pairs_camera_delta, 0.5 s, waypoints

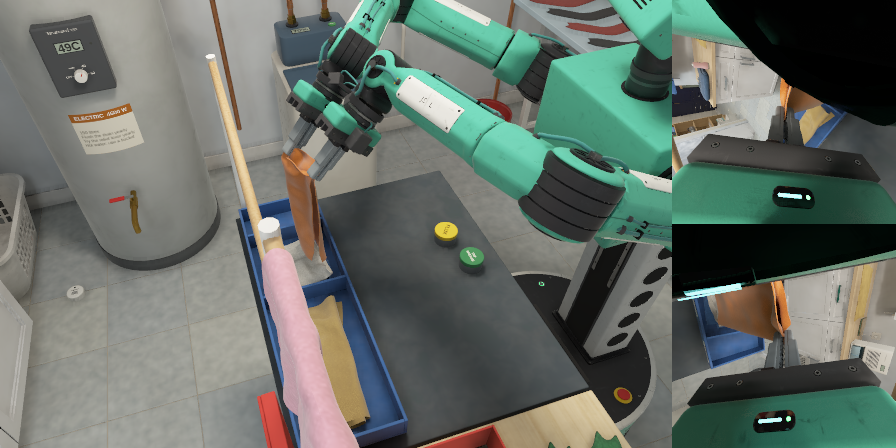R -85 -144 1027, -55 79 26, -65 -21 -73, 4. L -35 -94 966, -60 74 31, 65 22 72, 3. Base. Camera 923, -5 -70 -71

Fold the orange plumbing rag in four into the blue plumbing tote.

R: position x=-6 y=+23 z=+20 rotation rx=+0.0 ry=+0.0 rz=+0.1 grip=+2 | L: position x=-7 y=+22 z=+19 rotation rx=+0.0 ry=+0.0 rz=+0.1 grip=+2 | base forward=+0 left=+0 turn_left=+0.0
